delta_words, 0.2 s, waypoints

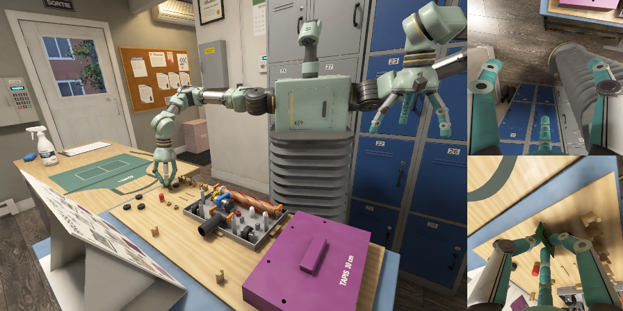R -320 395 837, -10 99 -12, 98 8 -17, 17, tips 0 -16 147, 15 8 147, -15 9 147. L 449 158 570, 0 100 0, -100 0 4, 142, tips 0 82 147, 71 -41 147, -71 -41 147. Base. Camera 445, -2 34 94, 100 7 0

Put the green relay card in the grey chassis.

R right 0 close 8t500505500i496497500m504497500 L right 0 B500500500
